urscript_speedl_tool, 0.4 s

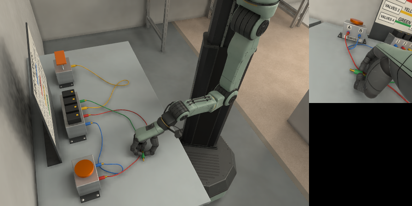R -2 1012 607, -13 92 -36, -98 -17 -7, 0, tips 23 40 128, 25 67 131, 8 53 85, -13 48 77. Base. Camera 1013, 4 74 67, 100 -5 0

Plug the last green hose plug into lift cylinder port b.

speedl(in_tool([0.011, 0.010, -0.055, 0.00, 0.00, 0.00]), a=5)
rq_move(254)
set_thumb([0.000, 0.008, -0.001])
set_index([-0.002, -0.005, -0.004])
set_middle([0.000, 0.000, -0.013])
set_ring([0.000, 0.003, -0.010])
set_base([0.000, 0.000, 0.000])
